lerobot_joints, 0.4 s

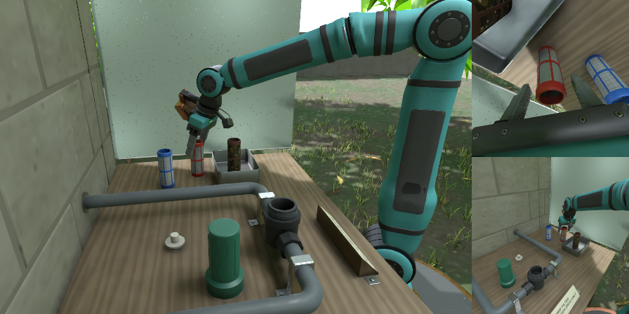R joints 42 -6 115 0 51 0, 499 -401 94, 25 -22 -94, 67 74 0, 68. Camera 718 520 452, -33 -86 -38, -93 36 0
{"j1.pos": 42.5, "j2.pos": -5.7, "j3.pos": 115.2, "j4.pos": 0.1, "j5.pos": 51.1, "j6.pos": -0.3, "grip.pos": 62}

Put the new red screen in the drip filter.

{"j1.pos": 42.4, "j2.pos": -5.8, "j3.pos": 115.1, "j4.pos": 0.1, "j5.pos": 51.2, "j6.pos": -0.3, "grip.pos": 36}
